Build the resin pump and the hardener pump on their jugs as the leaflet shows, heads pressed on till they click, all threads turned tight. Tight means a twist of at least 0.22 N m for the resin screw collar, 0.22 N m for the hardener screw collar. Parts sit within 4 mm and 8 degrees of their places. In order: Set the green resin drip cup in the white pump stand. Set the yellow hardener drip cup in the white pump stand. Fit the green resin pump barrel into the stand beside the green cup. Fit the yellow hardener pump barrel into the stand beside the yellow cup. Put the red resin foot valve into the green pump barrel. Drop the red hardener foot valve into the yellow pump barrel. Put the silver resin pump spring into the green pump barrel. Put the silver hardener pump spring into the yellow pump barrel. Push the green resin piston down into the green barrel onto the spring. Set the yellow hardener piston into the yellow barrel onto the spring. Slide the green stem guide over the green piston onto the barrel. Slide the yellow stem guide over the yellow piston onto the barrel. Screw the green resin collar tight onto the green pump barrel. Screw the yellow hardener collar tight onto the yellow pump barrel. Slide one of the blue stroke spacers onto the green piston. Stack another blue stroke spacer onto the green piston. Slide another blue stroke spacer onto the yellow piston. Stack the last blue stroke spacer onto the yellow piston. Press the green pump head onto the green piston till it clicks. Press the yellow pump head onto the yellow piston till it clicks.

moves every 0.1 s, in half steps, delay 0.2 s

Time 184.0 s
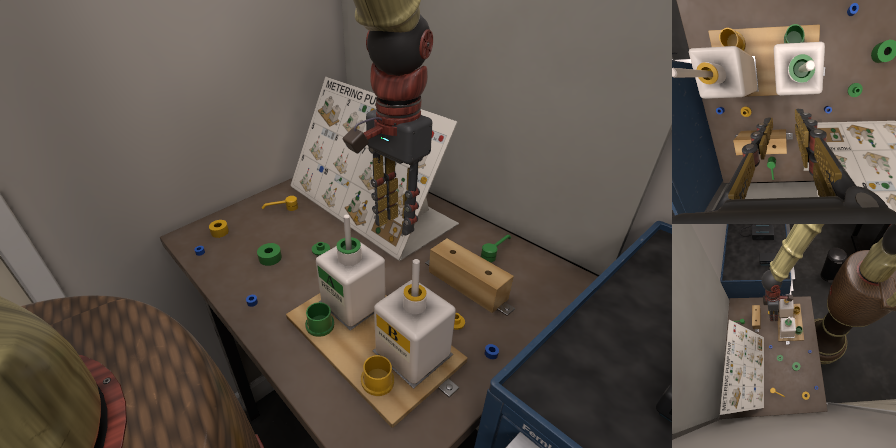C536 R519610402500600499438501579036e482459350

R435556574
R428556569
R422554563
R419554558
R419550551
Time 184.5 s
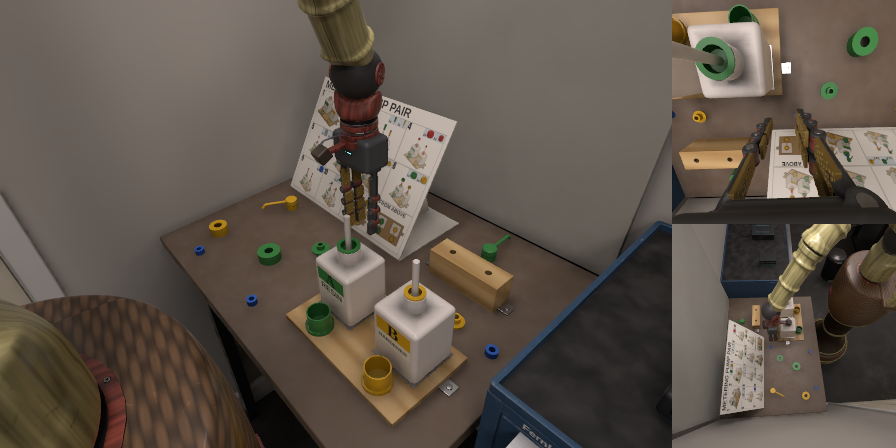C536 R504626422500600499438501579036e475474365

R421544543
R436532531
R457522518
R478508507
hold
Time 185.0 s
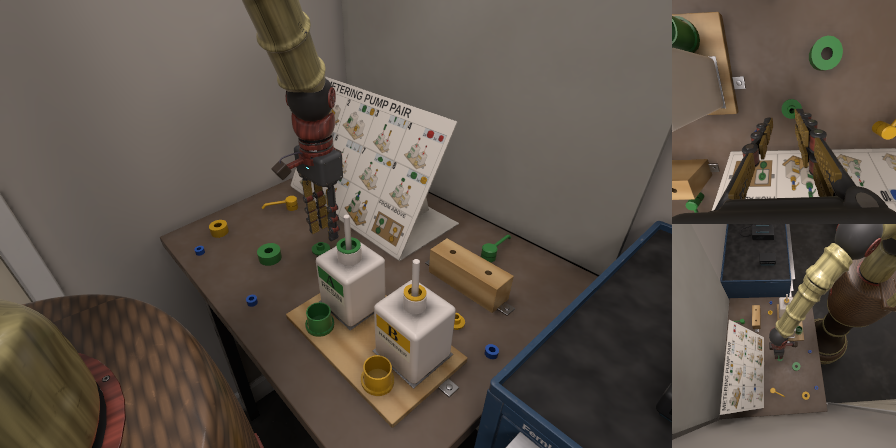C536 R486637433500600500438501579036e466483373

hold
hold
hold
R498510497
R498522497
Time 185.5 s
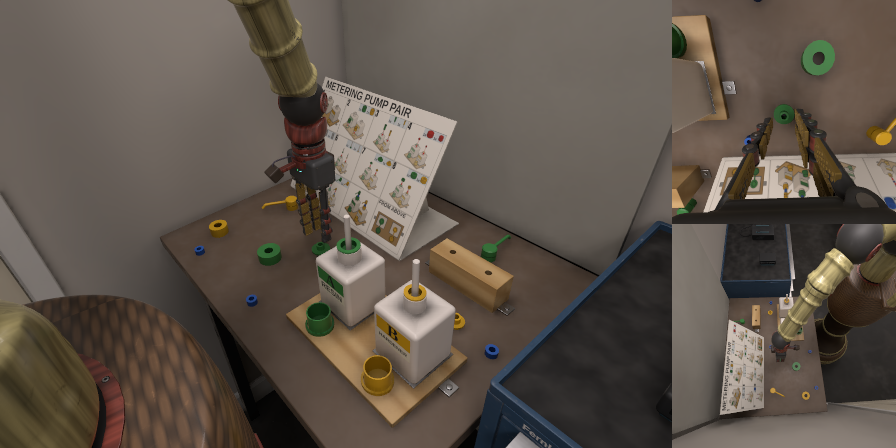C536 R484638434500600500438500579036e466484373

R500530496
R502526499502500499475
R501524497
R498518497500500500500
R498508497
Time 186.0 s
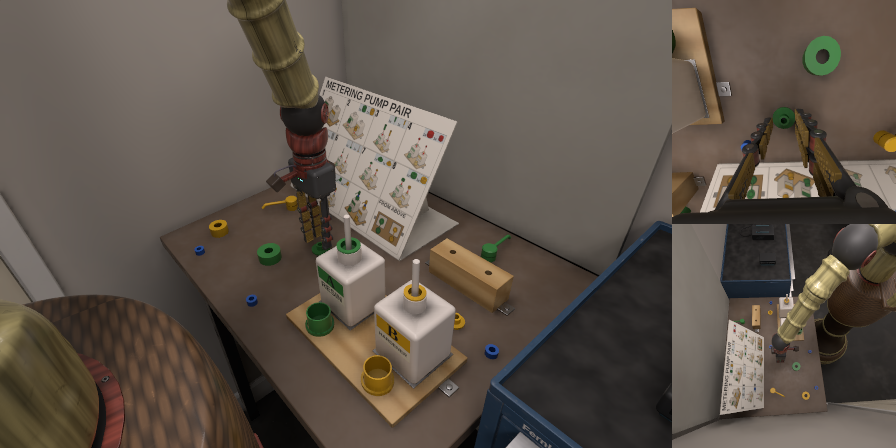C536 R484645434500600500438500579036e466489375

R499500498
hold
hold
hold
hold
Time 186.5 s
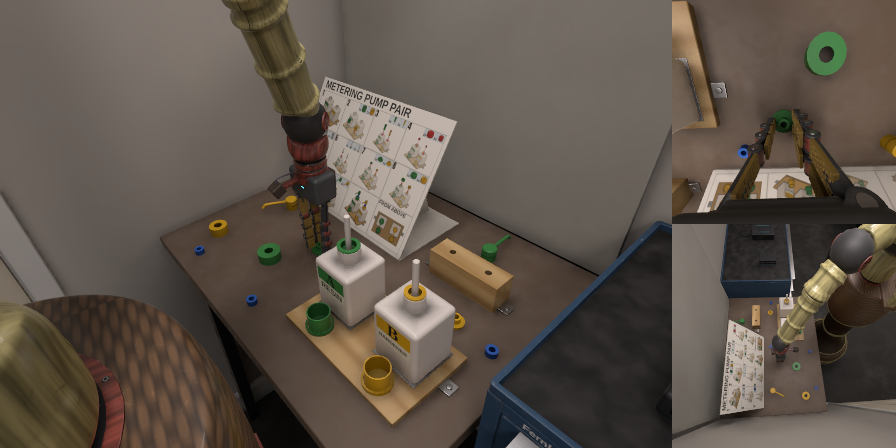C536 R484647434500600500438500579018e466491376

hold
R500474496500500500494
R500448496
R504414491
R506396480500500500500
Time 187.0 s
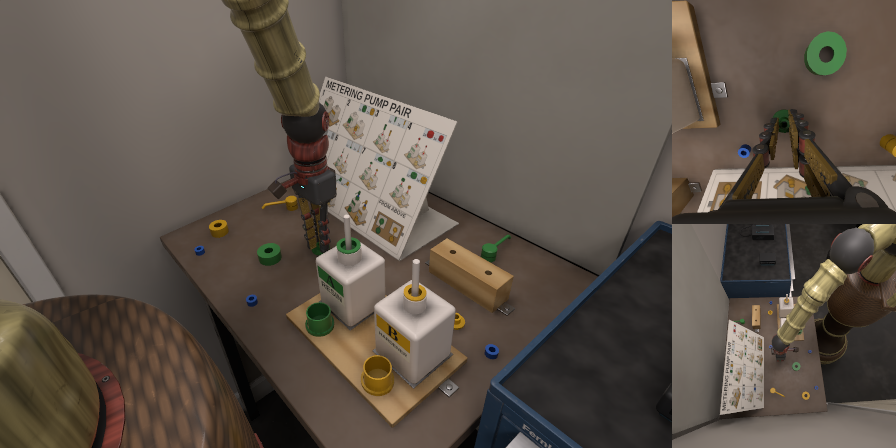C536 R484644434500600500438500579016e466487374

R513386468
R518388458
R524394445
R529400437
R534408427
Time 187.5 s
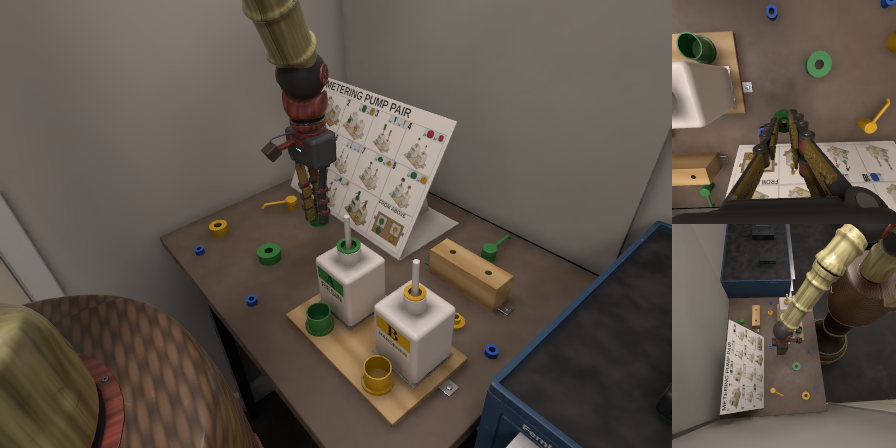C536 R487619427500600501438499579016e466465362

R537414420
R538418414
R540422413
R538426414
R537436420
